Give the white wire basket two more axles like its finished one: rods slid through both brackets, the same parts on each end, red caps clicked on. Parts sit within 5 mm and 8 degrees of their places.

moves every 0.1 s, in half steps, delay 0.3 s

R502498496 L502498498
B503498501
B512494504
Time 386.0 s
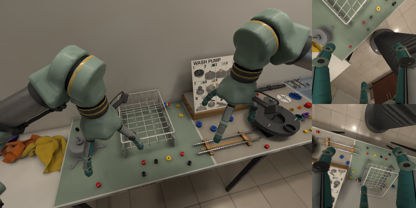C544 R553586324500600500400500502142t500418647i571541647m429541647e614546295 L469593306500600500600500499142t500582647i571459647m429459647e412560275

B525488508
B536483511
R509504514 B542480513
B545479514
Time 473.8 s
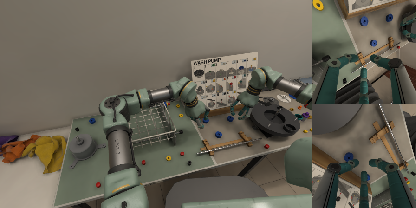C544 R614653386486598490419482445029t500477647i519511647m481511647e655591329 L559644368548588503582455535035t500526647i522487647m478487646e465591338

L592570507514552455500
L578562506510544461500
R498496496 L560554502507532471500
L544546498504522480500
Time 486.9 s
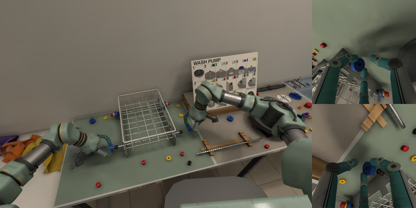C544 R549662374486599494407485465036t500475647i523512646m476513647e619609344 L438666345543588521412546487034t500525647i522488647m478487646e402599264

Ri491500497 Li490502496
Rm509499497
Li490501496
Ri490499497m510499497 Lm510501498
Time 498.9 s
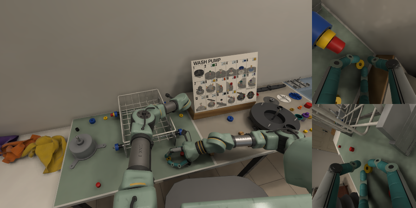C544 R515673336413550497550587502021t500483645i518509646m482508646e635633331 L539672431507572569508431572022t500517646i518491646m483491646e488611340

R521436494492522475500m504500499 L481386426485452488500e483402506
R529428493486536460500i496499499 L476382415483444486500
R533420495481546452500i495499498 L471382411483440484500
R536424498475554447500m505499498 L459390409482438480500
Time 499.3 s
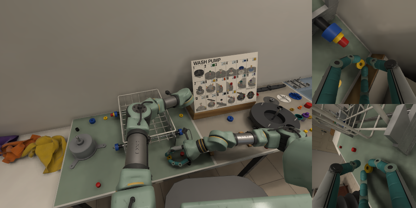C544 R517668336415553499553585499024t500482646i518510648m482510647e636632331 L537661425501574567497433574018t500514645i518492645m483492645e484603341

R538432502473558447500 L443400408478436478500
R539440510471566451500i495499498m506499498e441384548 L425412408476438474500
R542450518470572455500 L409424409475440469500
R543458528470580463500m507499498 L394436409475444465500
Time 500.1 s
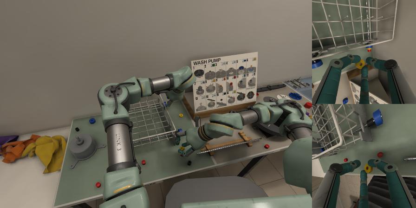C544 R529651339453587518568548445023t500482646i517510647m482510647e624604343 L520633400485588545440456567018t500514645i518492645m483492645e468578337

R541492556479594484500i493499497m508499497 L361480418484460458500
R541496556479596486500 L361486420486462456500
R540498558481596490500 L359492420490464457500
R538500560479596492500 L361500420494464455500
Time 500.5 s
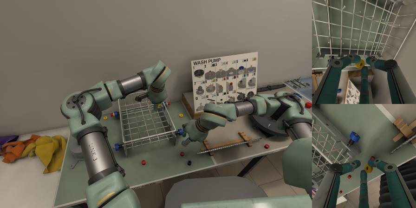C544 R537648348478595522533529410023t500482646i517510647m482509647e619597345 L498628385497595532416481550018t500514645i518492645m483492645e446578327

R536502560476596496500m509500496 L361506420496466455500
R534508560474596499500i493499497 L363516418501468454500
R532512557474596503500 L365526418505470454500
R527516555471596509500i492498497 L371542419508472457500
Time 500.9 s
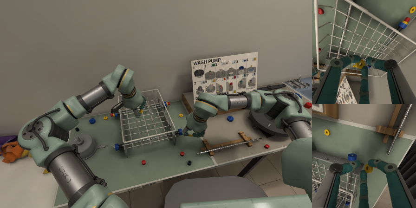C544 R543648357494598518484517403022t500482646i517509647m483509647e616595346 L477627373514595528406504533018t500514645i518492645m483492645e423585310

R519522548470594515500 L381558420512476459500
R508528539470586521500i491498497 L401576428514482465500
R499536530473576527500m509499497 L418592436515486469500
R488540521477566532500 L435608445515492473500
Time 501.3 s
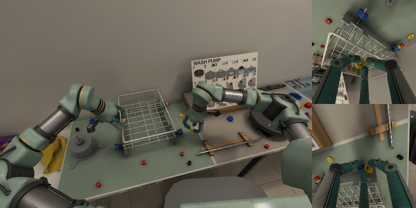C544 R547650366498600505437503422022t500482646i518510647m483509646e616598346 L456632361532589533405527518018t500514645i518492645m483492645e407595284

R483544512479558534500i490498497 L447616450514494477500
R479544506483548532500 L456612457514496481500
R481542504487540529500 L463598464512496485500
R486540501494526520500m510499497 L476580476509498491500
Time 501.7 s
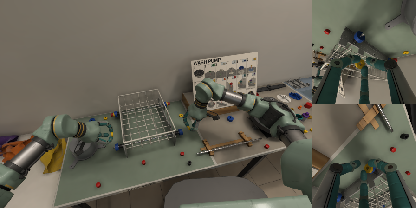C544 R546656370484598493413482455022t500482646i517509646m483510647e618609344 L444647351544579542411542514018t500514645i518492645m483492645e401597259

R490534499497516512500i490499497 L489560485507498495500
R494524497 L499538492
L502518496
Rm511498496
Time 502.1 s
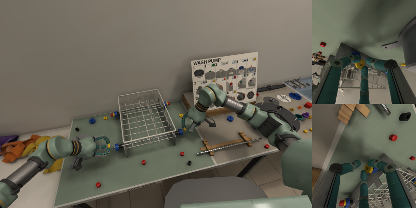C544 R543663371468594491409467475022t500482646i517509647m483510647e620622341 L438662346550573547414549515018t500514645i518492645m483492645e400597251

Ri504500501m498500500
Ri507501502m493500502
Ri507501502
Rm495501502
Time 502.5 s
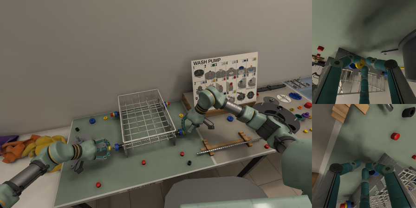C544 R542665371467594492409466477012t500482646i508508644m492509644e620625340 L438666346550572549414549515018t500514645i518492645m483492645e400597252

hold
R504498498 L504496498
R506496501 L506496499
hold
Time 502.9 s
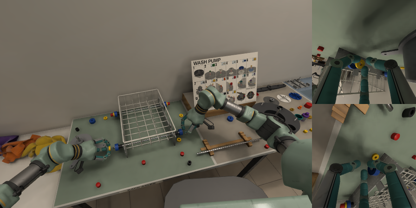C544 R542665371467594492409466477019t500482646i515509646m485509646e620625340 L438666346550572548414549515018t500514645i518492645m483492645e400597252

hold
hold
hold
Rt500493500i507504500m494503500
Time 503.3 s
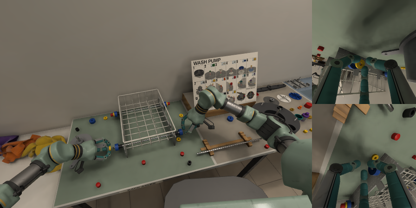C544 R542665372467594492409466477020t500482646i515509646m484509647e620625340 L438666346550572548414549515018t500514645i518492645m483492645e400597252

Rt500490500i509505500m492505500
hold
hold
Rm498501500
hold
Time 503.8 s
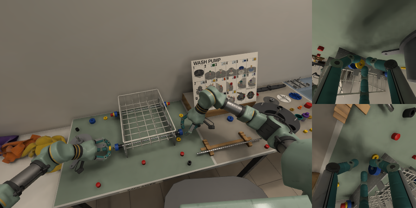C544 R542665372467594492409466477034t500474646i521513646m479513647e620625340 L438666346550572548414549515018t500514645i518492645m483492645e400597252

R502494496
R502486496
R502478500500496498500
R501472508503490490500
R500476520508476479500
R496486538516460463500
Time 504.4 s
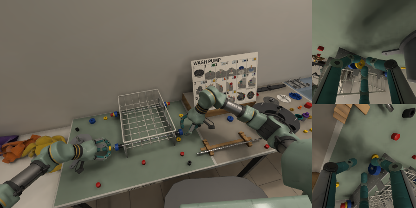C544 R542665371467594492409466477040t500472646i524514646m476514647e620624340 L438666346550572548414549515018t500514645i518492645m483492645e400597252

R497496554523444450500
R495502572534430439500
R498504584543420436500
R497504592552416437500
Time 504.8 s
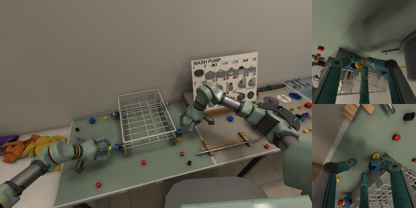C544 R542662374476597492409475467040t500472646i524514646m476514647e616617343 L439666346550572548414549515018t500514645i518492645m483492645e400597252

R497500594560416442500
R497498590565420450500e446452501
R496496580564428460500e470454501
R497498566559440470500e484452498 L504496498
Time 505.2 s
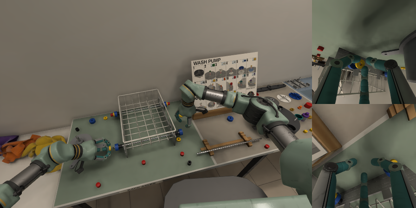C544 R542663387508599509427512432040t500472646i524514646m476514647e599603347 L438666346550572548414549515018t500514645i518492645m483492645e400597252

R497508550548454481500e490470499
R500520536531470489500
R502526524519482494500
R503522514
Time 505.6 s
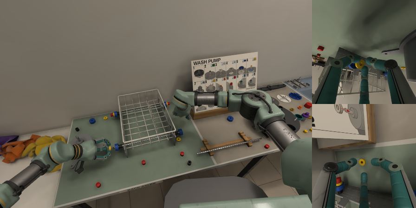C544 R542663402521586547466552422040t500472646i524514646m476514647e593595347 L438666346550572548414549515018t500514645i518492645m483492645e400597252

hold
hold
hold
hold
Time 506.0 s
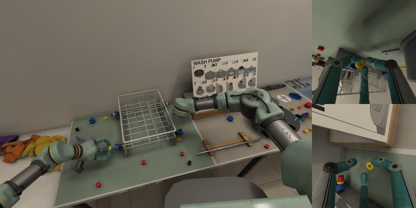C544 R541666407518577561479564426040t500472646i524514646m476514647e592594347 L439666346550572548414549515018t500514645i518492645m483492645e400597252

R500508500
R496520502500502502500e482518498
R496528504e476516498
R498528504e476514498
R500518502
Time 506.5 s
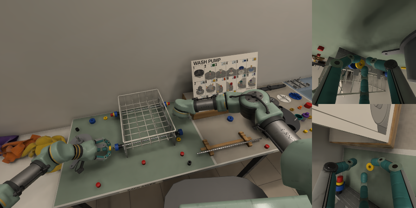C544 R541667408517577562480564426040t500472646i524514646m476514647e592595347 L439666346550572548414549515018t500514645i518492645m483492645e400597252

R502510500
hold
hold
hold
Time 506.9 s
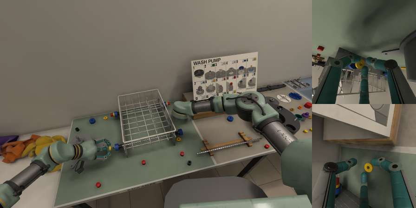C544 R541672409518577562479564426040t500472646i524514646m476514647e590597346 L438666346550572548414549515018t500514645i518492645m483492645e400597252

Rt500504500i497499500m503499500
R502502498t500509500i492496500m504498500
Rt500504500i495498500
R502502498t500504500i497498500m504498500
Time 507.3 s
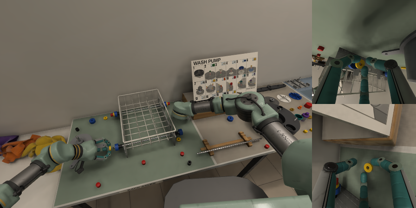C544 R540672409517577562479564426039t500472646i524513646m476513646e589597346 L439666346550572548414549515018t500514645i518492645m483492645e400597252

Rt500503500i497499500m504499500
R502496498
R502484496t500502499i497499499m503500499
R503470492498500500500t500503498i495497497m506498497
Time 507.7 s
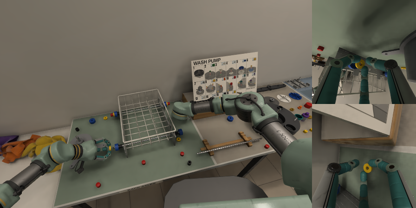C544 R540673409517577562479564426027t500479646i518510646m481510646e589598346 L439666346550572548414549515018t500514645i518492645m483492645e400597252

R504460482490506501500i494497497
R507458469480514504500t500503499i493497498m506497498
R511464445463528510500
R515472427446542515500i494499498
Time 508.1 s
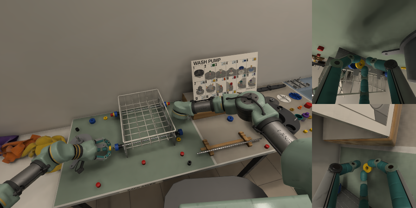C544 R540671408518577561479564426021t500483645i517508645m482509645e589597346 L439666346550572548414549515018t500514645i518492645m483492645e400597252

R516478415429556523500
R517484411418568532500
R514486415413578542500
R510488423413588550500
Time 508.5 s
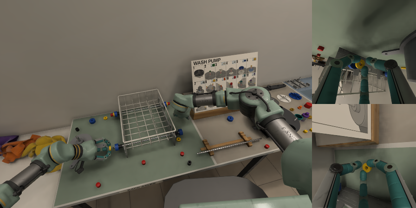C544 R542666400521588542464547419019t500485644i516507645m482508646e591592346 L439666346550572548414549515018t500514645i518492645m483492645e400597252

R509488431416594556500
R509488435420598560500
R508490438428592561500
R510490443436584558500
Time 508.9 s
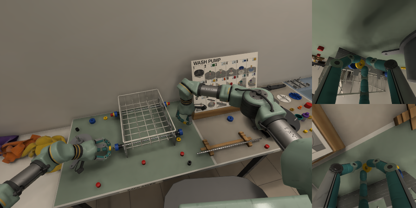C544 R544665386507599492426500432019t500485644i516507645m482508646e593593347 L438666346550572548414549515018t500514645i518492645m483492645e400597252

R507494448449572549500
R506498456460558540500
R501510468473540527500
R498520480484524517500
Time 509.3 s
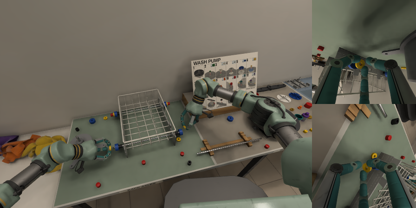C544 R543664377469588463412459477019t500485644i516507645m482508646e609605346 L439666346550572548414549515018t500514645i518492645m483492645e400597252

R497520488
hold
hold
hold
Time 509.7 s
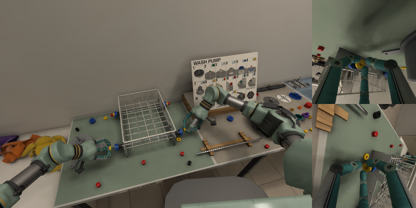C544 R543664371445573460418443508019t500485644i516506645m482508646e622617342 L439666346550572548414549515018t500514645i518492645m483492645e400597252

hold
hold
R496496498504510500500 L508496499500504498500
R490492495506518499500 L516494500500506496500
R486492495 L518494502500506496500
